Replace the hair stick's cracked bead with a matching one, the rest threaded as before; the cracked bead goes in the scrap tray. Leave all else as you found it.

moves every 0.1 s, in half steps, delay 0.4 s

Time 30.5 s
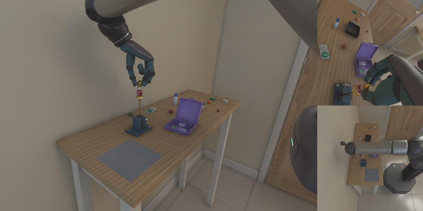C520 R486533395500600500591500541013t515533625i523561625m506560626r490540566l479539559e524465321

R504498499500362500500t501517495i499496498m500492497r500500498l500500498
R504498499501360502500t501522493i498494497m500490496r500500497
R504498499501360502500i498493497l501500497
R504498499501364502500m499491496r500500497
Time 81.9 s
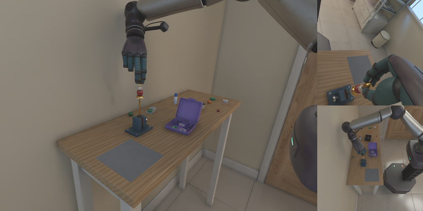C520 R486531396500600500513500401008t515537624i524560625m506559625r490542556l478542551e556459386

R502504499
hold
R502502499
hold
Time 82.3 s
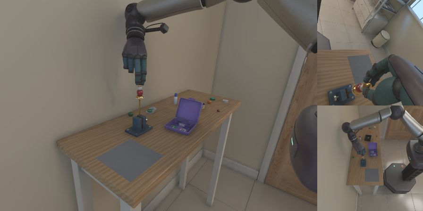C520 R486532396500600500513500401008t515537624i523559625m506559625r490542556l478542551e556460386

R503502500
R504502502
hold
R503502500
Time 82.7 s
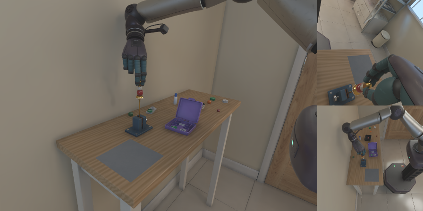C520 R486532396500600500513500401007t515537624i523560625m506559625r490542556l478542551e556460386

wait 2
R502502499500546500500t501517494l500500499
R503502497500590500500
R505500496500626500500t501516494i499491496
R502500496500638500500
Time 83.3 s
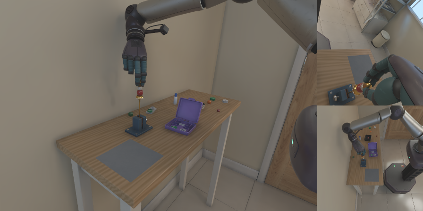C520 R486533396500600500513500401007t515537624i523559625m506559625r490542556l478542551e556460386

R502500496500642500500e578404440
R503500497500642500500i498493497m500493497
R503500497501642502500
R503500497501638502500
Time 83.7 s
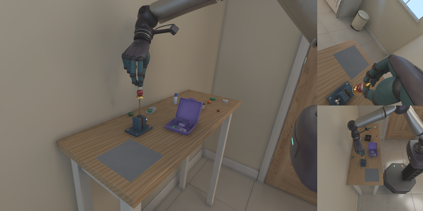C520 R486533396500600500455500411007t515536624i524558625m506558625r490543556l478542551e568449384

R502500499501624502500
R502502499501608502500
R502502499501596502500
R502502499501588502500
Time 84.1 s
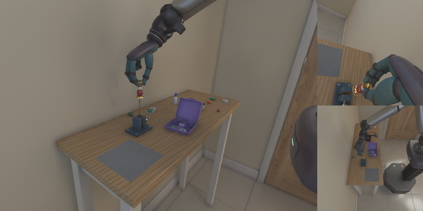C520 R486533395501600500404501472007t514536624i523558624m506558624r490543556l478542551e576434370

R502502499501580502500e450488391
R502502499501576502500e444498390
R502502499502574499500e439508387
R500502500502578499500e431520381
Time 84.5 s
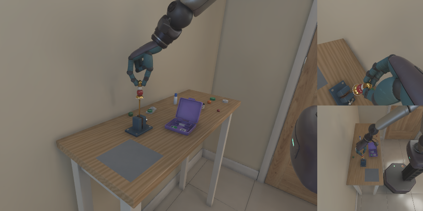C520 R486533395501600499405501532007t514536624i523559624m506558624r490543556l478542551e572428352

R500502500502582499500
R500500500502588499500e420548374
R500500500503604497500t502516495i499493498m500494498
R500500500503620497500e402588387
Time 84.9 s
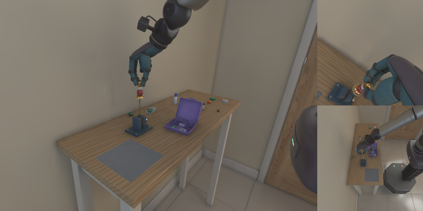C520 R486533395500600499428501570007t514536624i523559624m506558624r490543556l478542551e563428334

R500500500503634497500
R501500502503638497500
R501500502503640497500
R501500502502640496500
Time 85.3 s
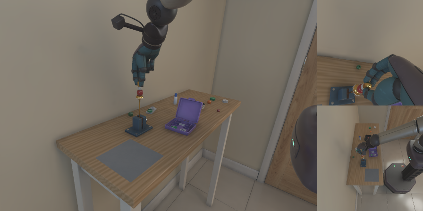C520 R486533395500600498478502598007t515536624i524558624m506558625r490543556l478542551e549437314

R501502502500636497500
R501502502500624497500t504518494
R503502500500588497500
hold
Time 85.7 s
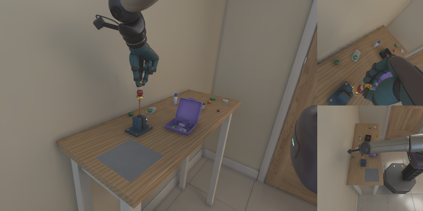C520 R486533395499600500555501583008t514535624i524558624m506558625r490543556l478542551e533455310

R504500499497518497500
hold
hold
hold
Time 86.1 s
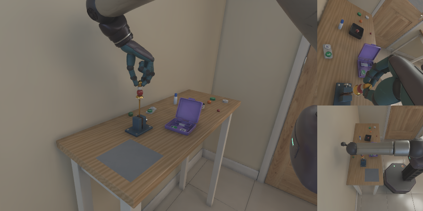C520 R486533395499600501591500541007t514536624i524558624m506559625r490543556l478542551e524466320

R503498500500498500500t502510497i499496499m500496498
R503498500500496500500t500501500i500499500m500499500
R503498500500490500500t500498500i500502500m500502500
R503498500499478498500t500496500i500504500m500504500
R502498499500444497500t501494500i500507500m500506500r500499502l500499501
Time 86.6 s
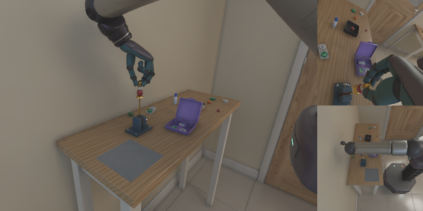C520 R486533395500600500592500538008t514536624i524558625m506558625r490543556l478542551e524466321

R503498497500406500500t501494500m500506500r500499504l500499503
R505496496500378500500t501496500i500503501m500503500l501498506
R506496495502364499500t500499500r500499506
R506498498502360499500l501500502
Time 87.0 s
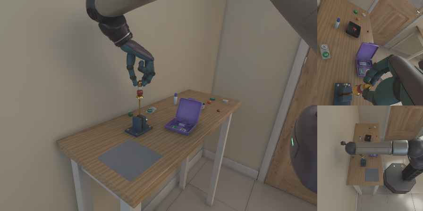C520 R486533395500600500589500545014t514532625i524561625m506562625r490543556l478542551e525464318

R504500499502360499500r500500503l500500502
R504500499500360500500r500500502
R505500496501364502500r500500502
R503498497503380503500l500500502
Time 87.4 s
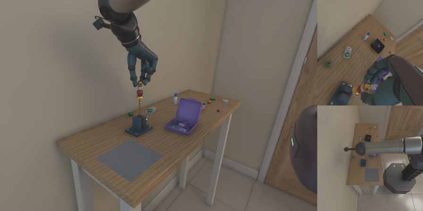C520 R486533395500600499550501587023t515528625i524566626m506566625r490541560l478539556e534453310

R503494497503398503500r500500502
R502492499503412503500e576460612
R502492499501420502500l501500501e569474609
R503494500501424502500e564486611
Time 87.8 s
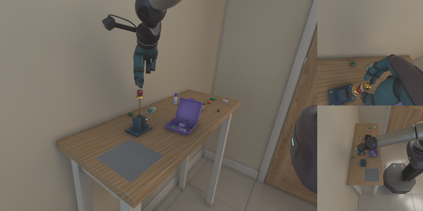C520 R486534395501600498464502593023t515528625i524565626m506566625r490541565l478539558e554433321

R503494503501424502500e560494612
R503494503500424503500e552504605
R501494502500416503500
R501494502500404503500
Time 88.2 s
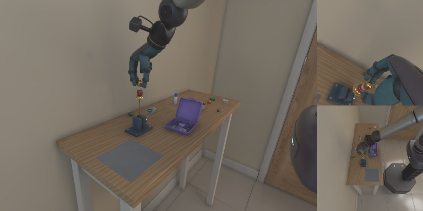C520 R486533395501600500422501563022t515528625i524565626m506566625r490541566l479539559e566427340

R500494503497392503500e529538615
R500494503497380503500
R500494503497370503500
R501496502497364503500
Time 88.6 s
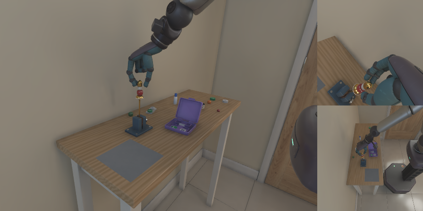C520 R487533395502600501402501522022t515528625i524565626m506566625r490541566l479539559e574429357

R504498502498360501500
R504500502497360500500
R504500502499362498500
R504500502499370498500
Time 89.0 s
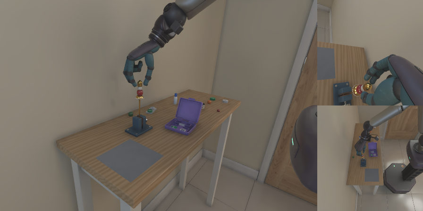C520 R486533395501600501411501454022t515528625i524565626m506566625r490541566l479539559e574438375

R504500502499388498500
R504500502500426497500
R504500499500462497500
R504498499
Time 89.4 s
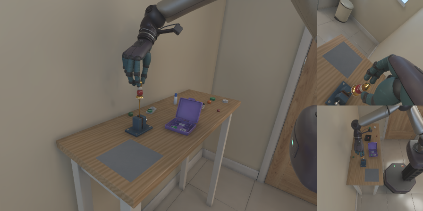C520 R486533395499600501471500404022t515528625i524565626m506566625r490541566l479539559e563453386

hold
hold
R503500500499502498500t500504500i500496500m500498500
R502500499500504500500t500507500i500494500m500495500
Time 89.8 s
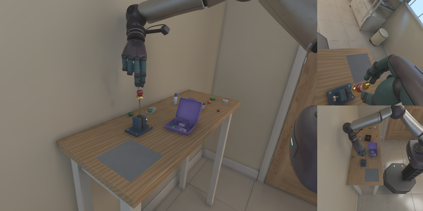C520 R486533395499600500512500401022t515528625i524565626m506566625r490541566l479539560e556460386

R502500499500510500500i500493499
R503498500500520500500t500506499i500493499m500495500
R504498499500556500500t500502500i500494500m500495500
R504498499500594500500t500501499i499500500m500495500
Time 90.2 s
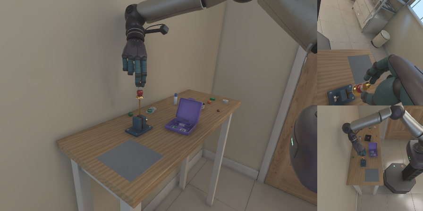C520 R486533395500600500512500401017t515531625i524562626m506564625r490541566l479539560e556460386

R504498499500622500500m500495500e582416476
R504498499500634500500t501507498i499496498m500499499
R504498502500638500500t502514496i499492498m500497498r500500498l500500498
R506498500500640503500t503520494i498489497m499494496r500500497
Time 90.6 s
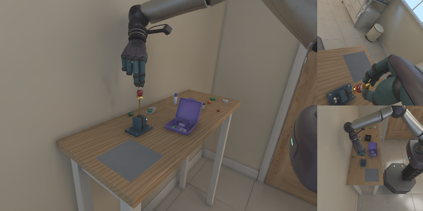C520 R486533395500600500493500400010t514533625i525558626m507559626r490541566l479539560e558458386

R504498499500640503500t503520493m499493496l501500497
R504498499501638502500r500500497
R503498497501624502500t504518494i498490496r500500497l501501498
R503498497501608502500l500500498
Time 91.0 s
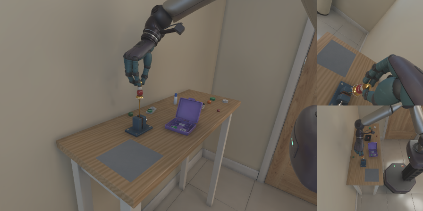C520 R486533395501600500420501440008t513534624i524557626m507557625r490541565l479539558e574440377

R503498497501596502500r500500497l500500498
R502498499501586502500
R502498499501580502500r500500497l500500498e449492386
R502498499503576500500e444502387
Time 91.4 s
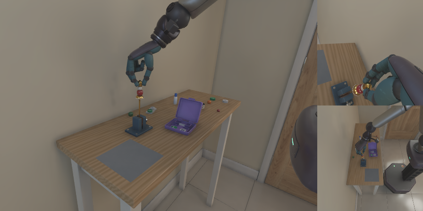C520 R486533395501600499400501510007t513535624i524557626m506557625r490541561l479540555e575429360

R502498499502578499500i498489496r500501497l500501498e439512384
R502498499502582499500e431522381
R502498499502588499500
R500498500503594500500r499501499l500501499
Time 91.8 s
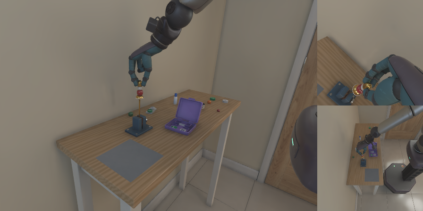C520 R486533395500600499417501555007t513536624i524557626m506557624r490540559l479540553e568427342

R500496500504610499500e408576376
R500496500504624499500
R500496500503634497500
R500496500503638497500
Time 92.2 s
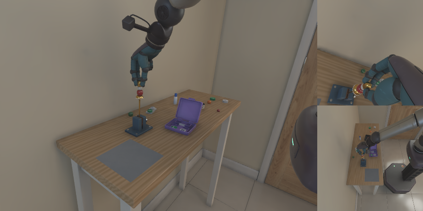C520 R486533395500600498453502588006t513536624i525557626m506557624r490542557l479541552e556432323

R500496500503640497500
R500496500502638499500
R500496500502630499500
R501496502500612497500
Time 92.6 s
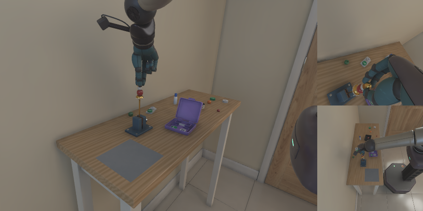C520 R486533395500600499525501597006t513535624i525557625m506557624r490542556l478541551e539447309

R503496500500574497500
R503496500t506517494r500501499
hold
hold
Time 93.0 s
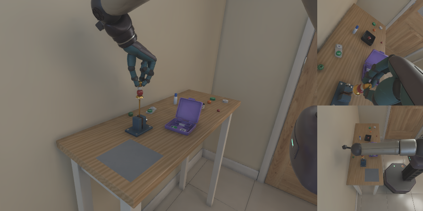C520 R486533395499600500585500553006t512536624i525556625m506557624r490542556l478541551e526463317

hold
Rt506516495i497491497m500494498
R503496500500496500500t503507498i499496499m500497499
R503496500500492500500t500499500i500501500m500501500
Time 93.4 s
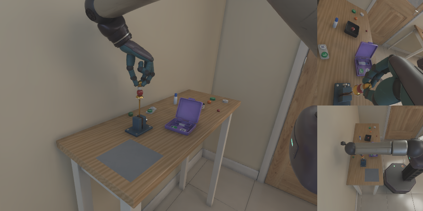C520 R486533395500600500592500539006t513536624i525556625m506557624r490543556l478542551e524466321

R503498500498480501500t499497500i500502500m500503500
R503498500498444501500t500496500i500504500m500505500
R503498500500406500500t501494500i500509500m500508500r500499502l500499502
R504496499500378500500i499507499m500507500r500498506l501498505
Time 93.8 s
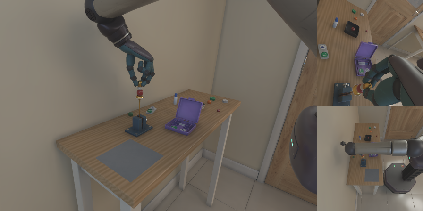C520 R486533395500600500592500540008t513535624i525557626m506558625r490543556l478542551e524466320

R506498498502366499500t502497500i499504499m500503500r500499504l500499504
R504498499500362500500r500498504l500499502
R503500497501360502500r500499505l500500502
R503500497501360502500
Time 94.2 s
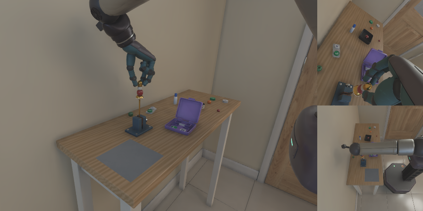C520 R486533395500600499566501575021t514529624i525565626m506566625r490541558l478540553e530457312

R505502496501364502500r500501503
R505498496501380502500r500500502l500500502
R503496497503398503500m501500500r500500501
R502494499503414503500e576458612
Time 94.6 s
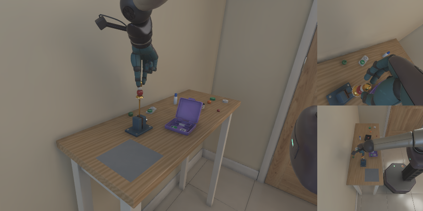C520 R486533395500600499502501600023t515528624i524566625m506566625r490540563l478540556e542445310

R503494500503420503500l501500501e567474611
R504494502501424502500e563484609
R503494503500426503500e560494609
R503492503500426503500l500499501e552504602
